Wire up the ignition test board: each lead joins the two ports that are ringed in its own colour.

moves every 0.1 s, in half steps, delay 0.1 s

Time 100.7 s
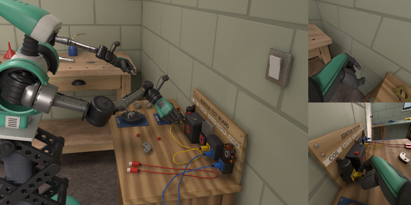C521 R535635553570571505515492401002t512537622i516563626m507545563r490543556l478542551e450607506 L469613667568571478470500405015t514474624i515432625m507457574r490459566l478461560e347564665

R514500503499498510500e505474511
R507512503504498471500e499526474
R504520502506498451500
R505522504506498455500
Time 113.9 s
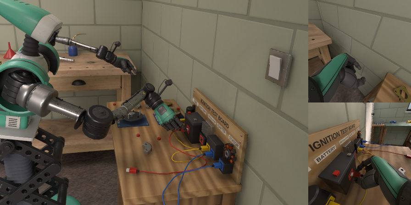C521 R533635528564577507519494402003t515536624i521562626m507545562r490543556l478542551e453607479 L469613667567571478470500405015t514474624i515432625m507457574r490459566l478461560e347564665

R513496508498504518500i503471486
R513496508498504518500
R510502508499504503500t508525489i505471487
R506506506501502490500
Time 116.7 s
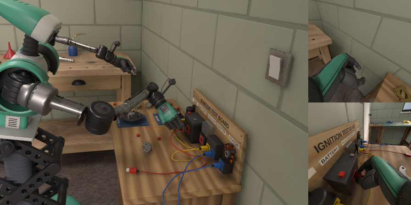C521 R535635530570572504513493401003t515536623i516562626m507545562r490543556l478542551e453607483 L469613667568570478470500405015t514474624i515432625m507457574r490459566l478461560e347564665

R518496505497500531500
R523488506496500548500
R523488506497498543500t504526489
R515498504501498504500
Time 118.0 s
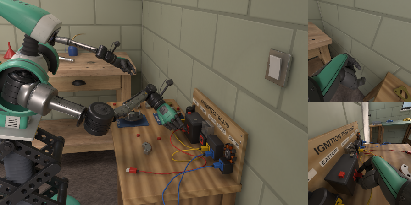C521 R536634530570571505513494401002t511537623i515563626m507545562r490543556l478542551e453606483 L469613667568570478470500405015t514474624i515432625m507457574r490459566l478461560e347564665

R502502499500502500500t505518494i504478492
R502502499t501506498i501494498
Rt499500500i499501500
R503500501t499499500i499501500
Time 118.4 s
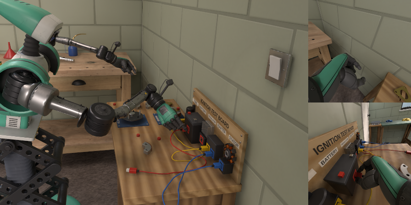C521 R536634530570572504512494401004t512536623i516564626m507545562r490543556l478542551e453607483 L469613668567571478470499405015t514474624i515432625m507457574r490459566l478461560e347564665

Rt500498500i500501500
Rt500498500i500501500
Rt501493500i500505499m500500502r500499502l500499501
Rt503492500i500504499m500498507r500498504l500499504
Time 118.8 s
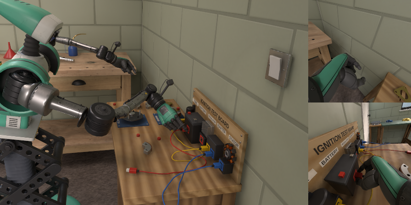C521 R536634530570571504512494401007t511533623i515566626m507545562r490543556l478542551e453607483 L470613668567571478470500405015t514474624i515432625m507457574r490459566l478461560e347564665

Rt503494501i500502500m500499508r500498507l500499503
Rm500499507l501499505
Ri500499500m500500502l500500503
R497500499t501500500m500500502r500500502l500500503
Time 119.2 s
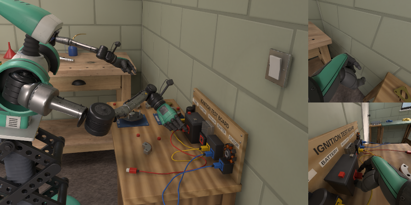C521 R536634530570571504512494401015t514526624i515569626m507543571r490541562l478540556e453607483 L470613668567571478470500405015t514474624i515432625m507457574r490459566l478461560e347564665

R494494499m500500502r500500502l500500502
R485476496r500500502
R476462489500496500500m499500502r500500502
R473462477500478500500m499500502l501500501
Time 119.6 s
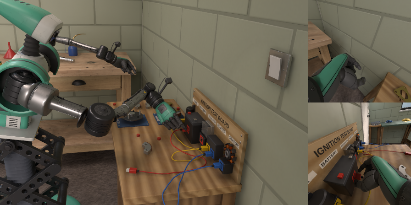C521 R534631530570571504513494401015t515526624i515568625m507543572r490541565l478540558e453606482 L470613668567571478470499405015t514474624i515432625m507457574r490459566l478461560e347564665

R470470462499458503500e482490390
R469478446501442504500l500499501e463482357
R470484436501434504500l500499501e442476344
R469488432499430506500e423466347
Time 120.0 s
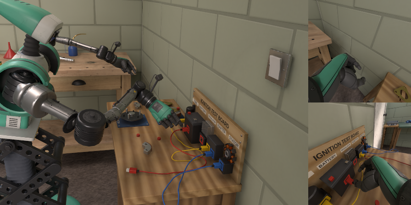C521 R528626522564573526544494410015t515526624i515569625m506543574r490540566l479539559e449604461 L470613668567571478470499405015t514474624i515432625m507457574r490459566l478461560e347564665

R470492433499428506500
R471492435499428506500
R474496436499428506500
R477496436499432506500
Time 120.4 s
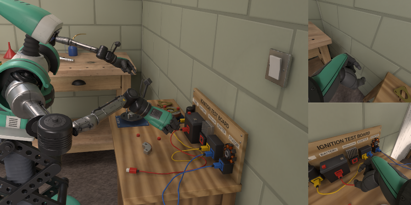C521 R520624509540576552583495444015t515526624i515569625m506543574r490540566l479539560e431596432 L470613668567571478470499405015t514474624i515432625m507457574r490459566l478461560e347564665

R479498439499436503500
R484498443499442503500
R487498448498446501500
R490498452500448500500
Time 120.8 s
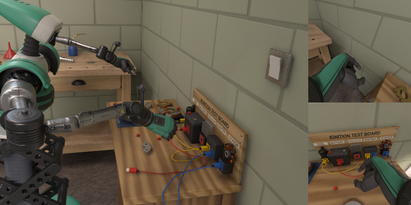C521 R515624497511577562599497486015t515526624i515569625m506543574r490540566l479539560e416587421 L469613668567571478470500405015t514474624i515432625m507457574r490459566l478461560e347564665

R487502451498448501500
R484502451498444501500
R483504449497438499500
R481504446497432499500
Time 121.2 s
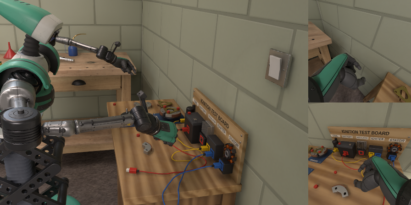C521 R510625485483579559595498530015t515526624i515569625m506543574r490540566l479539560e416587421 L469613668567571478470500405015t514474624i515432625m507457574r490459566l478461560e347564665

R478508445497430499500
R475510444499428498500e555520536
R475514444496428498500e563516544
R475516447496428498500e569514553
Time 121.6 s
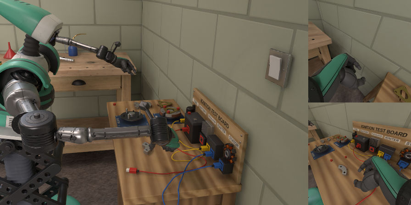C521 R505627474460580545573498568015t515526624i515569625m506543574r490540566l479539560e423590425 L470613668567571478470500405015t514474624i515432625m507457574r490459566l478461560e347564665

R475522454496428498500
R477526462495432496500
R483526475496440498500
R487524487494452499500
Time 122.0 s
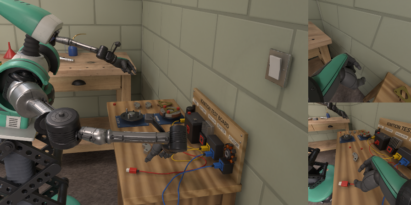C521 R499632464446582520532498595015t515526624i515569625m506543574r490540566l479539560e437593437 L470613668567571478470500405015t514474624i515432625m507457574r490459566l478461560e347564665

R491518497494468499500
R497508499497484499500
hold
hold
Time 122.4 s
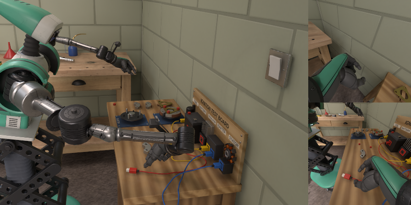C521 R498635463444582508513499599015t515526624i515569625m506543574r490540566l479539560e443593444 L470613668567571478470500405015t514474624i515432625m507457574r490459566l478461560e347564665

hold
R485506503
R470514505
R460522505
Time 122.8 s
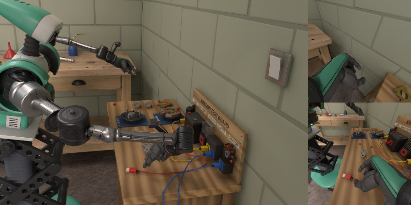C521 R496636463444582507512500599015t515526624i515569625m506543574r490540566l479539560e442594443 L470613668567571478470499405015t514474624i515432625m507457574r490459566l478461560e347564665

R460528505
R466530503498500501500
R476528504
R485522503
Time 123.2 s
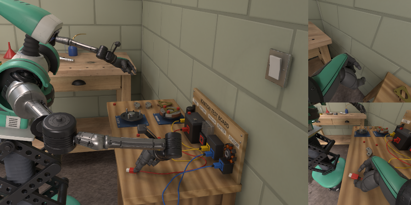C521 R488642464444582506512501599015t515526624i515569625m506543574r490540566l479539560e434596435 L469613668567571478470500405015t514474624i515432625m507457574r490459566l478461560e347564665

R491516501t500502500i499498500
R497508499t500504500i499496500
R500504500i500495500
Rt500504500i500494500
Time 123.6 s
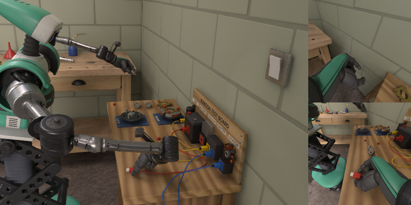C521 R487644464444582507512500599012t515528624i515567626m506543574r490540566l479539560e432597434 L469613668567571478470500405015t514474624i515432625m507457574r490459566l478461560e347564665

Rt500503500i500494500
Rt500503500i501494500
Rt500503500i501493499
Rt500504500i501492499
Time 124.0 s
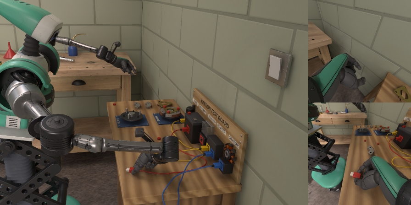C521 R487644464444582507512500599006t515532624i516563626m506543574r490540566l479539560e432597434 L469613668567571478470499405015t514474624i515432625m507457574r490459566l478461560e347564665

Rt500508497i501489496m500500499r500500499l500500499
R499500498t501519493i503479492m500500497r500500497l501500497
R499490498t503528488i505471486
R499476498500502500500t503525490i505475489m500500497r500500497l501501497
R503466501500516500500t502517495i503483494m500500497r500500497l501501497
